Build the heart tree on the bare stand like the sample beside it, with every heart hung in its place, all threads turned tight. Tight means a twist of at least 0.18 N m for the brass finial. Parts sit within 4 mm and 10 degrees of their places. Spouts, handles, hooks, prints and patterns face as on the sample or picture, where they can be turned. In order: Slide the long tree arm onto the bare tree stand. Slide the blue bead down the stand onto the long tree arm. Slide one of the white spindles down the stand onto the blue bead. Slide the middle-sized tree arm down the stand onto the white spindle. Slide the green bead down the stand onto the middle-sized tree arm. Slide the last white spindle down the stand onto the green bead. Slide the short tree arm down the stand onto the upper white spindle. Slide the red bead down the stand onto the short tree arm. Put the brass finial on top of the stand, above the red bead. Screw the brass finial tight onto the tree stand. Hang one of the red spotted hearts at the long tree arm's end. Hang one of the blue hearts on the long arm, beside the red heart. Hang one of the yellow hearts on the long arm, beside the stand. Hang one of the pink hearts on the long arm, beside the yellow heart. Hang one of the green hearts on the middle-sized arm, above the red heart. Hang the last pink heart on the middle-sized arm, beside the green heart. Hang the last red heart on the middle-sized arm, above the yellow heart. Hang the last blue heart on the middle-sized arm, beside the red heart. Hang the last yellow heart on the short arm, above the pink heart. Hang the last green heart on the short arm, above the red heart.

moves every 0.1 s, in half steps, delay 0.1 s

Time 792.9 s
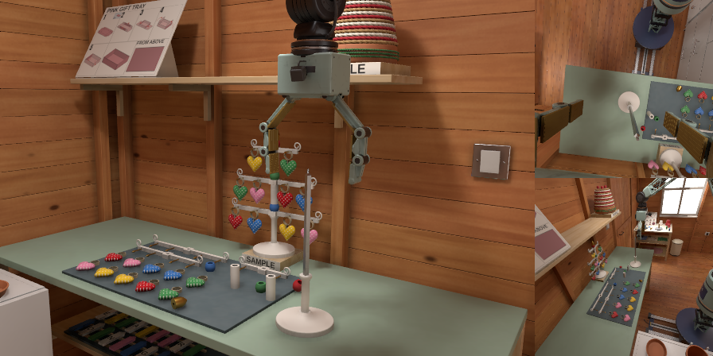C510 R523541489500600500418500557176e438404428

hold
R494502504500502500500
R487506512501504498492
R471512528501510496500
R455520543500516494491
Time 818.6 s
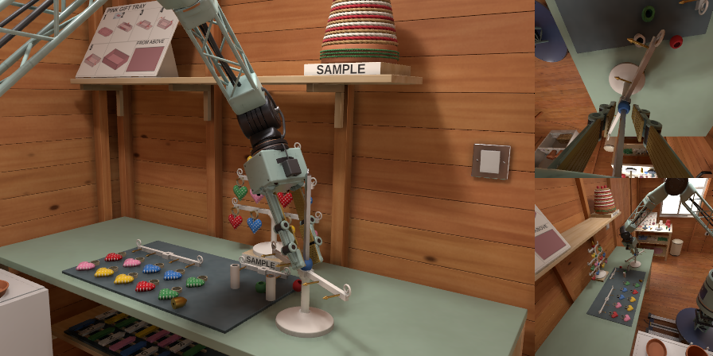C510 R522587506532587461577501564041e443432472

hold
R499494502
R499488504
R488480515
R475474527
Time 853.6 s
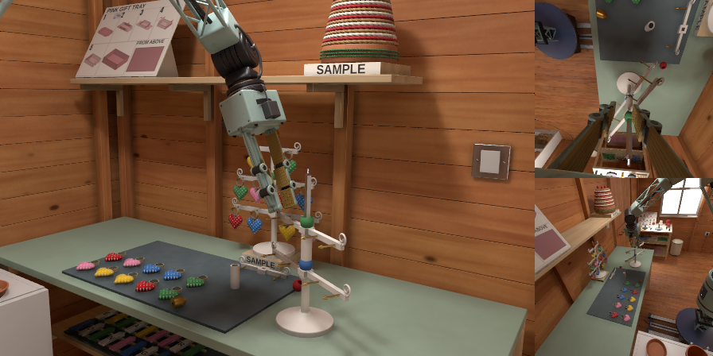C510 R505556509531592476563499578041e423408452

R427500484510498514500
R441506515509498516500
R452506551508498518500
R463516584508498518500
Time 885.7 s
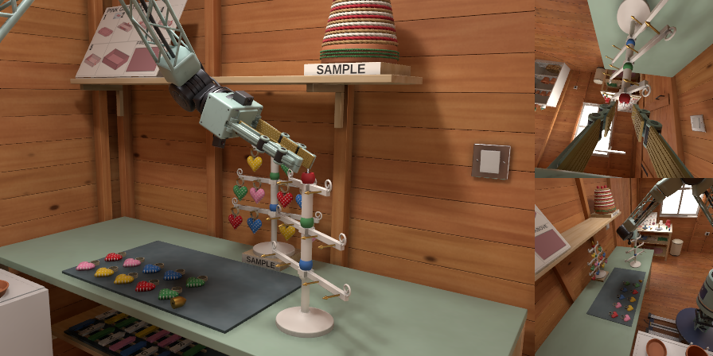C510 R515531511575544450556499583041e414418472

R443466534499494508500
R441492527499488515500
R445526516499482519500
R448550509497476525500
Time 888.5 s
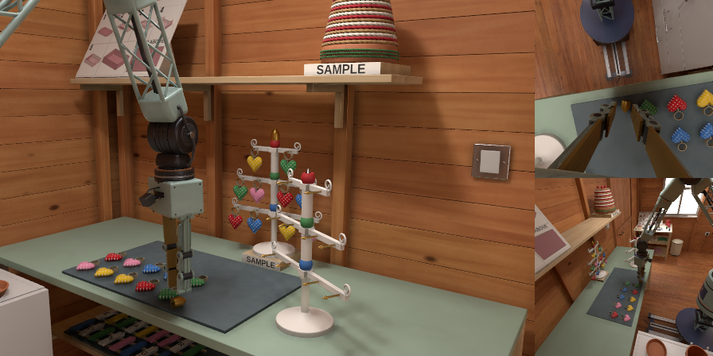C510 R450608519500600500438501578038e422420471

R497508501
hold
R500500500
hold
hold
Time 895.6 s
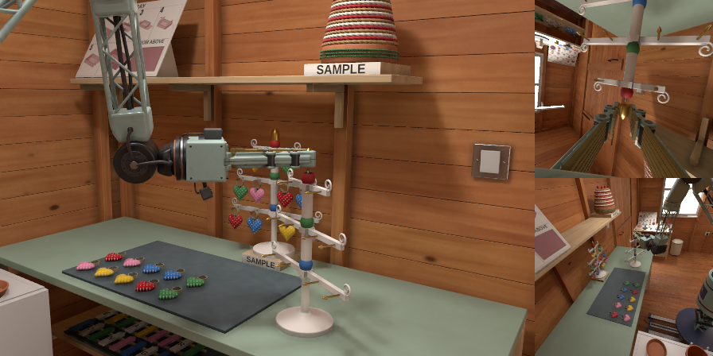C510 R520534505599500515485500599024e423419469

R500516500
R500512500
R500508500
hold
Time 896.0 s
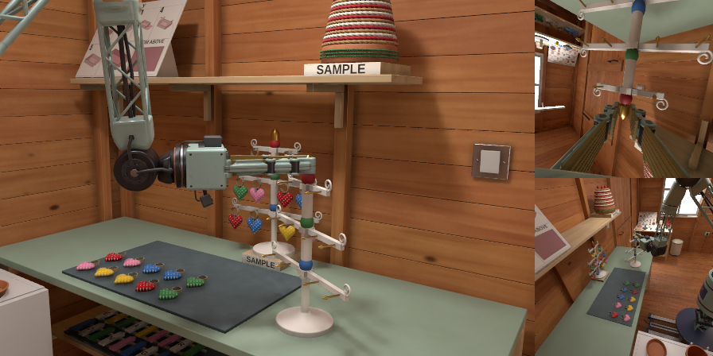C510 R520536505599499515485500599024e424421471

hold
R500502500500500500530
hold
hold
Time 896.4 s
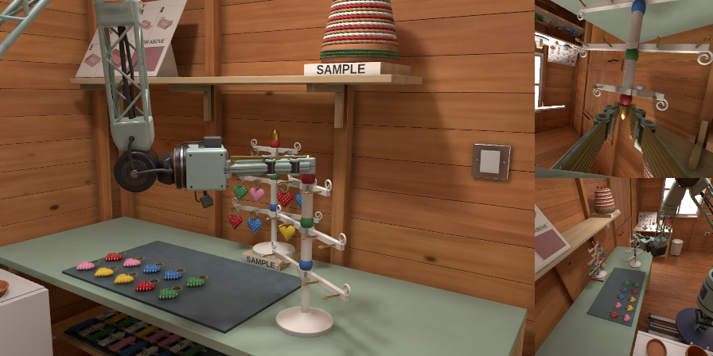C510 R520537505599499515485500599035e424422472

hold
hold
hold
R500498500502498505500
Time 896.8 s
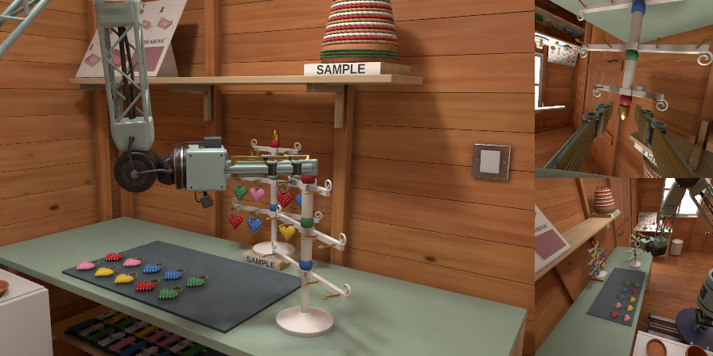C510 R520537505599499515485500599054e424421472

R500498500505496510500
R499494497508494518500
R497496497511490528500
R497492497516488533500
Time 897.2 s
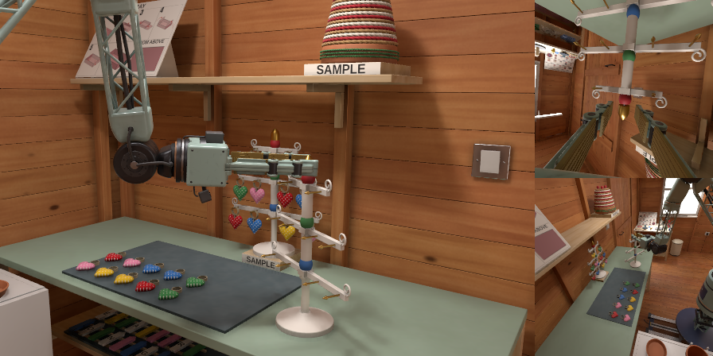C510 R520536505598509519482492598054e421414463

R497492497517488536500
R498494499514488537500
R496494499512488536500
R497492497510488536500
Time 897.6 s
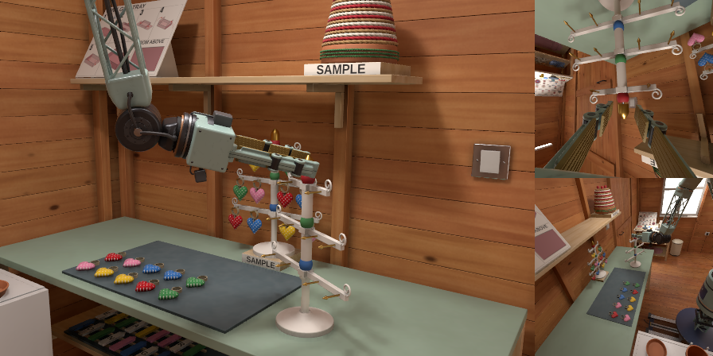C510 R519535504592529528479477595054e416401444

R497492497510488536500
R499490496509490533500
R499490497507490532500
R501492498505490532500
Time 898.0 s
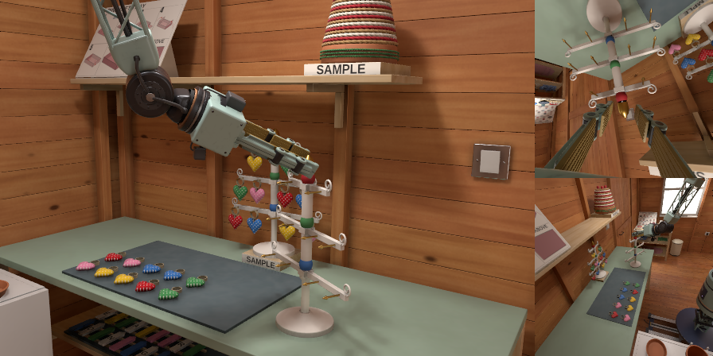C510 R519533504581546536479466592054e411393428

R501494496505490532500
R501492496504490531500
R501492496502490529500
R501492496499492527500
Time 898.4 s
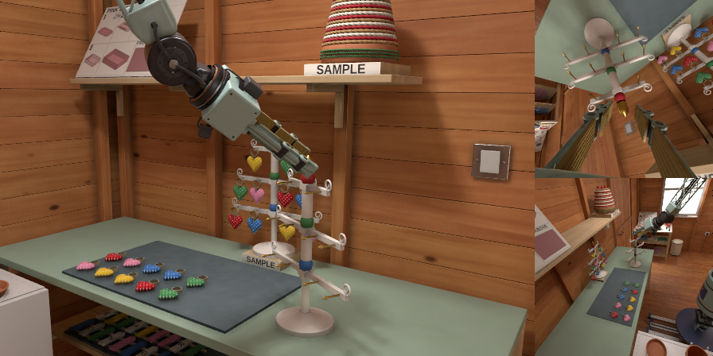C510 R519532503568560542481459589054e408389416

R503494499497492526500
R503494499496492528500
R503496497494492528500
R504496501492492527500
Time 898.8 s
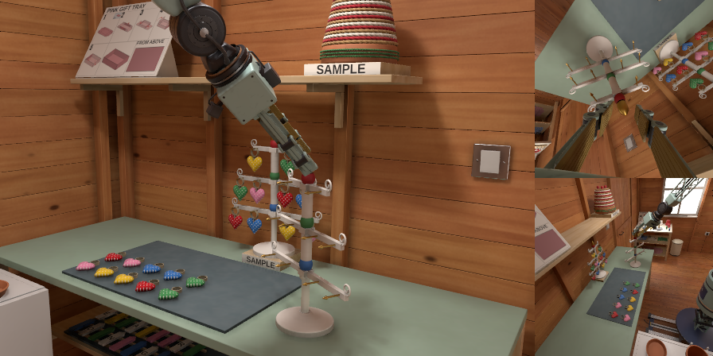C510 R520531502553573543485459590054e409388411

R504498506490492526500
R506500506489492526500
R506502506485492524500
R506500506483492524500
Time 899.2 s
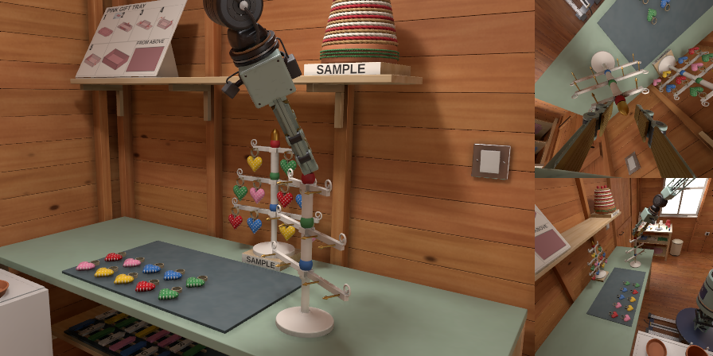C510 R521531503536585538487464592054e414390412

R508500503483494524500
R507502505481494523500
R506504506479494522500
R504506506477494522500
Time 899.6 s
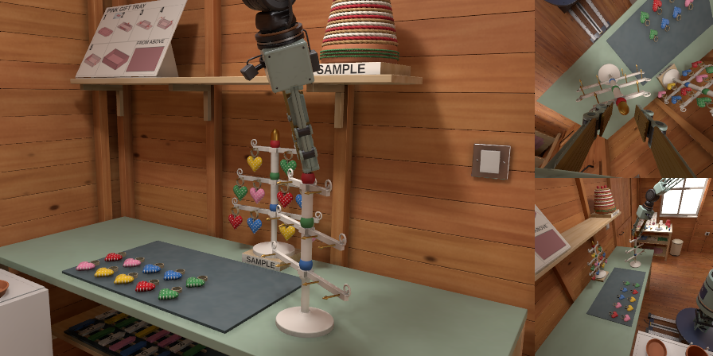C510 R522531504520594527487475596054e422394418

R504506506475494521500
R504506506474494518500
R504508506472496518500
R503508503475498516500
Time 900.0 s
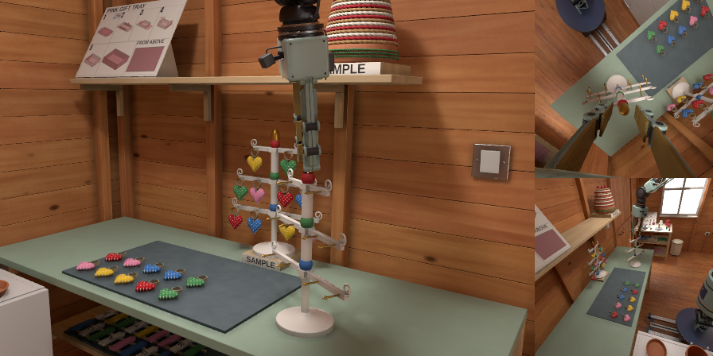C510 R523531504506599510486491599054e433401428

R502506505481498512500
R501504504487498506500
R499502502
hold
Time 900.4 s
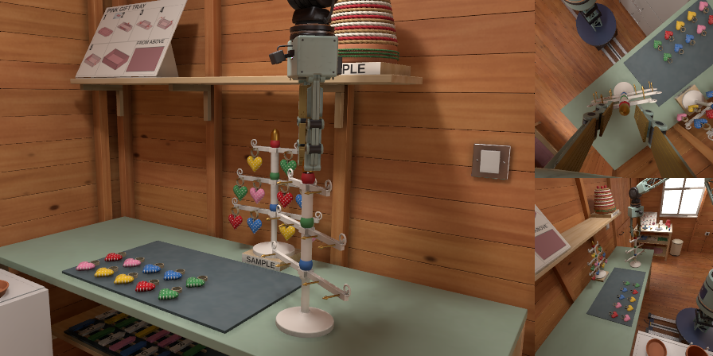C510 R523532505500600500485500599054e438406435

hold
hold
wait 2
R499500502500496500500
R499500502500472500500
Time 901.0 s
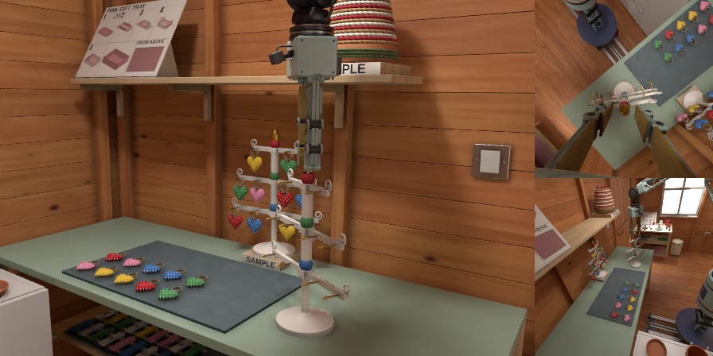C510 R523532505500600500485500599054e438406435

R499500502500444500500
R500502500500430500500
R500500500500432500500
R500500500500456500500
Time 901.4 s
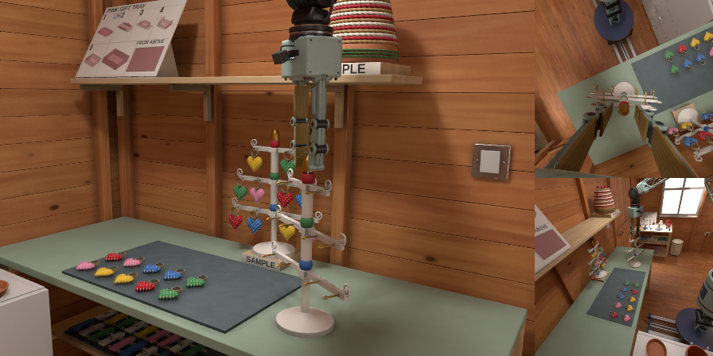C510 R523532505500600500449500586054e438406435

hold
hold
R500500500500502500463
hold
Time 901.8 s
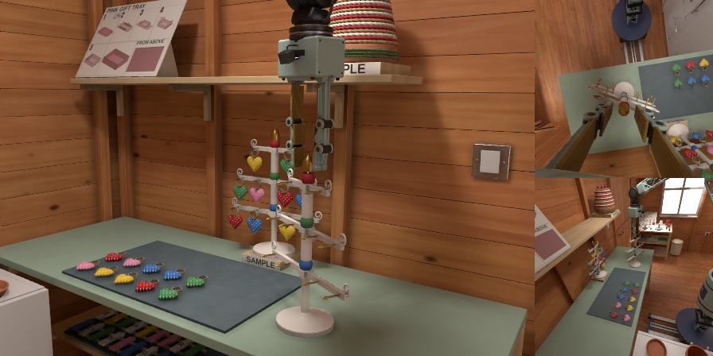C510 R523532505500600500438500578054e438406435

hold
hold
hold
hold
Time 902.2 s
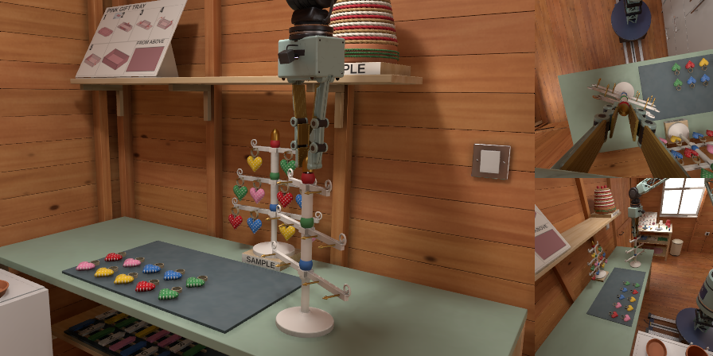C510 R523532505500600500438500579025e437406435

hold
hold
R500500500500506500490
R500500500500534500500
R500500500500564500500
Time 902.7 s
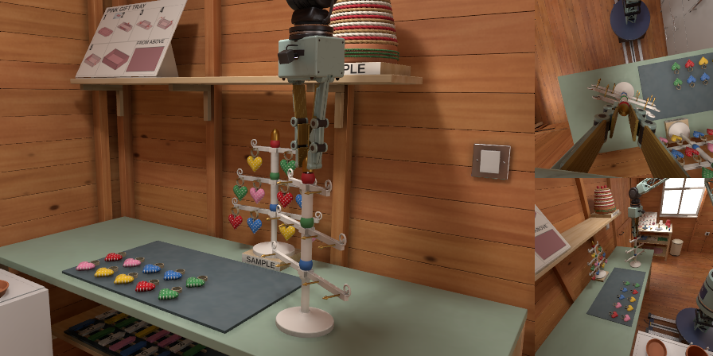C510 R523532505500600500446500584025e437406435

R500500500500580500500
R500500500500582500500
R500500500500584500500
R500500500500584500500
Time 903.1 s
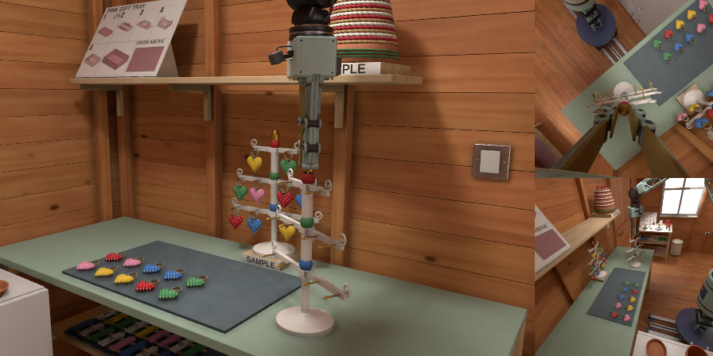C510 R523532505500600500502500600024e438406435

R500500500500584500500
R500500500500584500500
R500500500500584500500
R500500500500584500500
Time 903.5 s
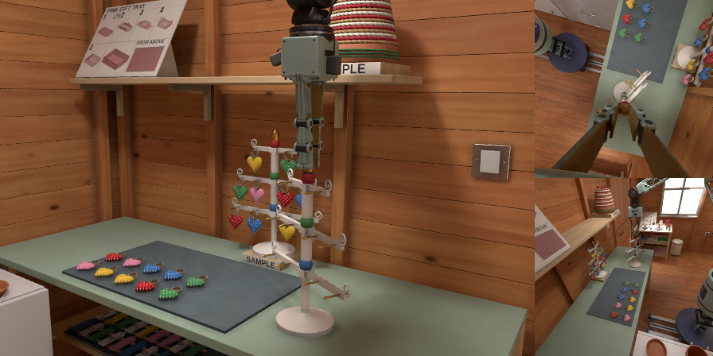C510 R523532505500600500559500581024e438406435

R500500500500584500500
R500500500500582500500
R500500500500582500500
R500500500500584500500
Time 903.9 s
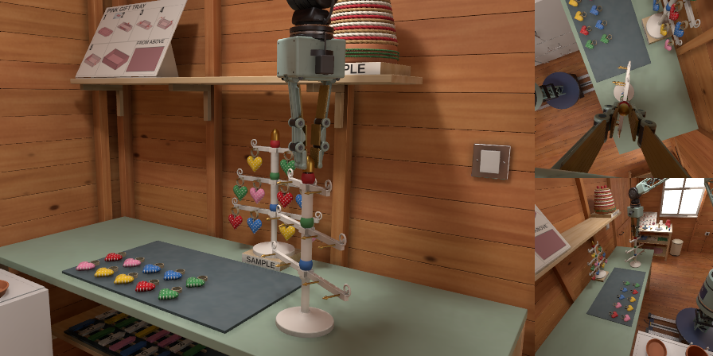C510 R523532505500600500594500534024e438407435

R500500500500584500500
R500500500500584500500
R500500500500584500500
R500500500500584500500
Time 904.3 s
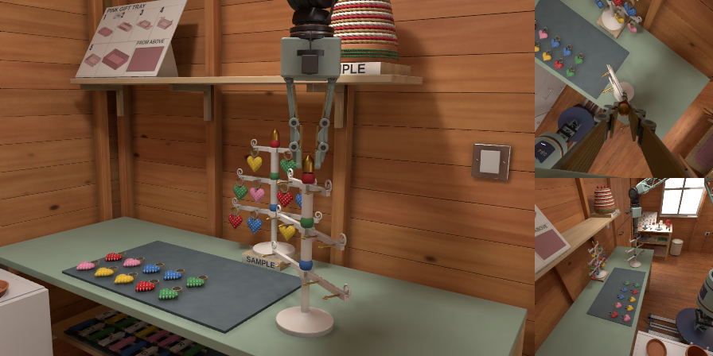C510 R523532505500600500596500473024e438407435

R500500500500580500510
R500500500500556500500
R500500500500526500500
hold
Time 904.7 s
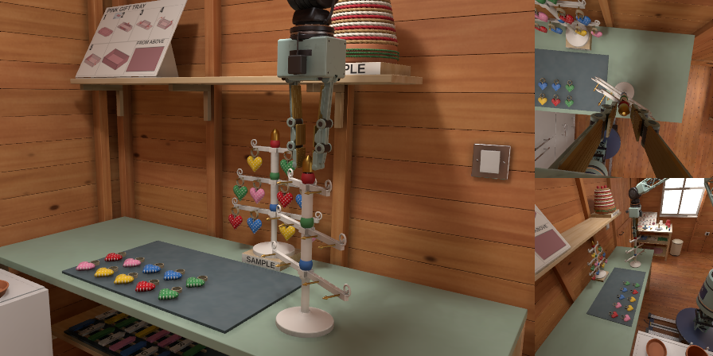C510 R523532505500600500578500437035e438407435

hold
hold
R500500500500464500500
R500500500500430500500
R500500500500414500500
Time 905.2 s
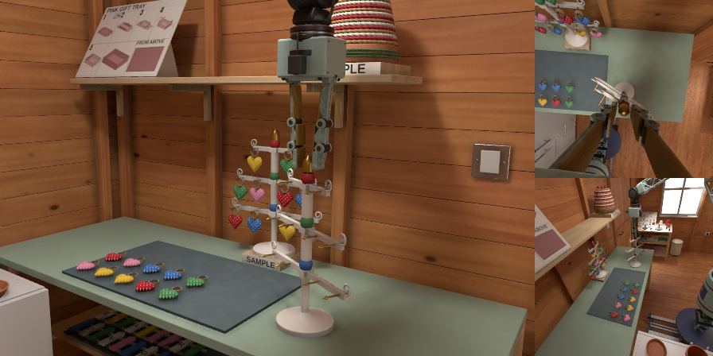C510 R523532505500600500587500451035e438407435

R500500500500416500500
R500500500500416500500
R500500500500414500500
R500500500500414500500
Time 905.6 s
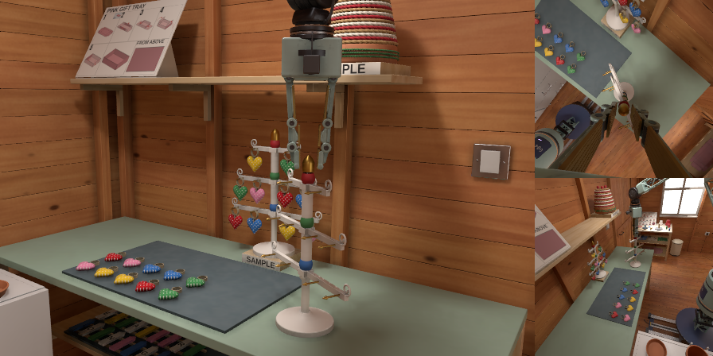C510 R523532505500600500600500510035e438407435

R500500500500416500500
R500500500500416500500
R500500500500416500500
R500500500500414500500
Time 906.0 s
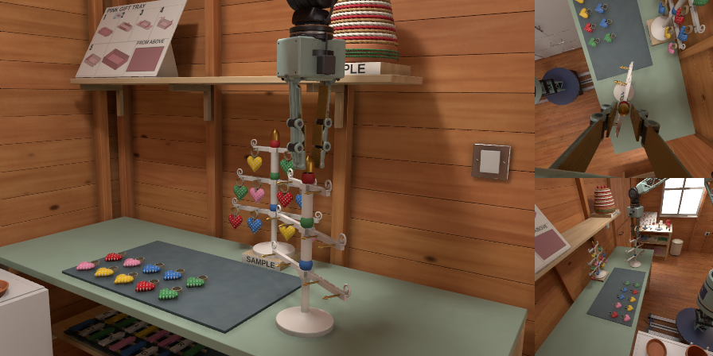C510 R523532505500600500576500565035e438406435

R500500500500414500500
R500500500500416500500
R500500500500416500500
R500500500500416500500
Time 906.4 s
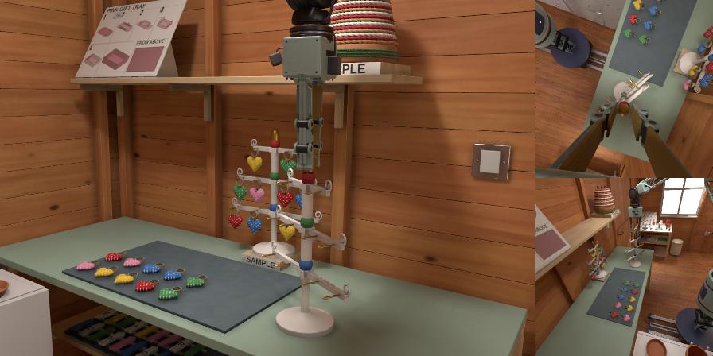C510 R523532505500600500524500597035e438406435

R500500500500416500500
R500500500500416500500
R500500500500416500500
R500500500500416500500
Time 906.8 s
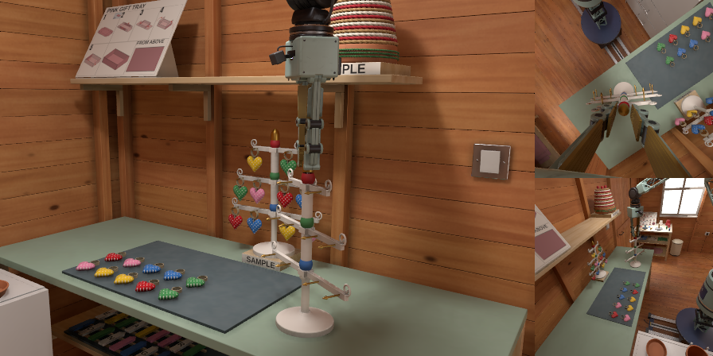C510 R523532505500600500464500593035e438406435

R500502500500414500500
R500502500500414500500
R500500500500414500500
R500498500500416500500
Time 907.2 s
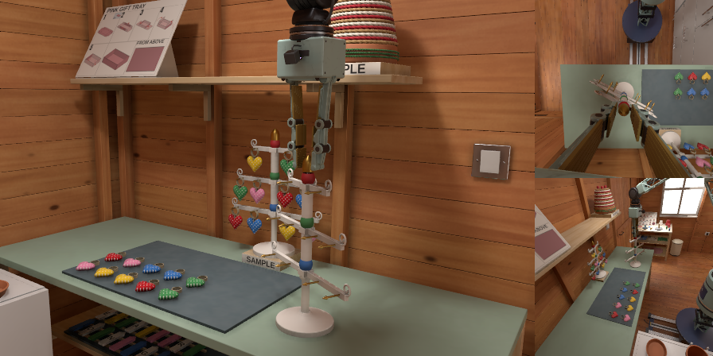C510 R523533505500600500416500555035e438406435

R500500500500416500500
R500500500500416500500
R500500500500416500500
R500500500500416500500
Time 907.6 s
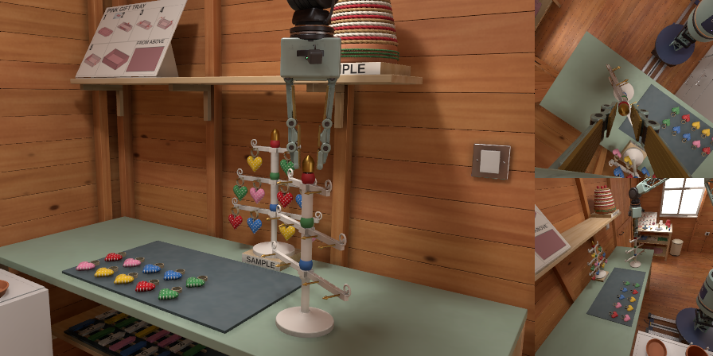C510 R523532505500600500400500497035e438406435

R500500500500416500500
R500500500500416500500
R500500500500416500500
R500500500500414500500
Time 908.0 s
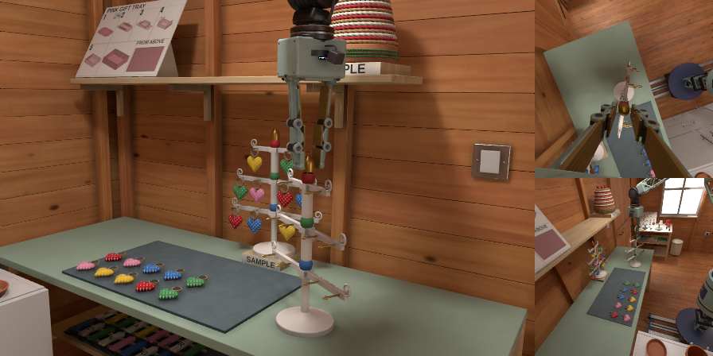C510 R523532505500600500420500440035e438407435

R500500500500414500500
R498500499501416498500
R500500500501416498500
R500500500500414500500
